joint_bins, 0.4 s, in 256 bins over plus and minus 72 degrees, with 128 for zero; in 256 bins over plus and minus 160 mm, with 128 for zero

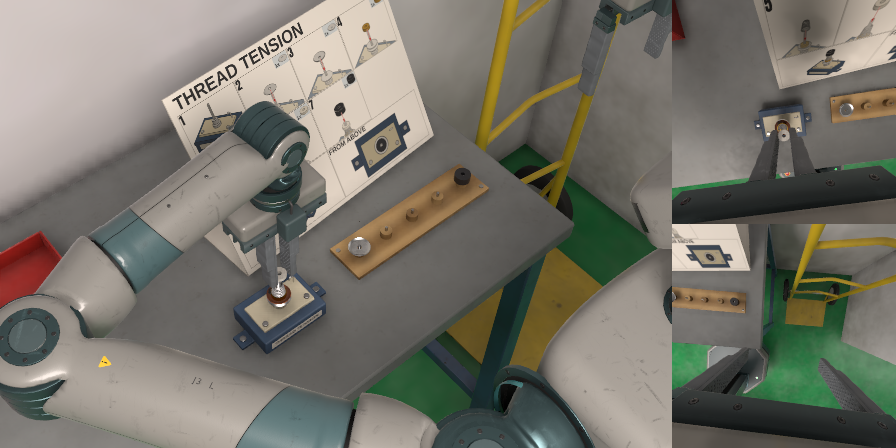R joints 108 70 -82 124 -70 107 -123, 438 -380 240, 0 0 -100, 0 -100 0, 128. L joints 92 42 -85 122 95 -95 84, 502 179 114, 0 0 -100, 6 -100 0, 20. Torso joints 613. Base. Camera -94 526 1097, 49 -37 -79, -59 -81 1

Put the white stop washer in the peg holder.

128 128 128 128 128 128 128 255 128 110 126 120 127 130 138 1 129 128 128 128
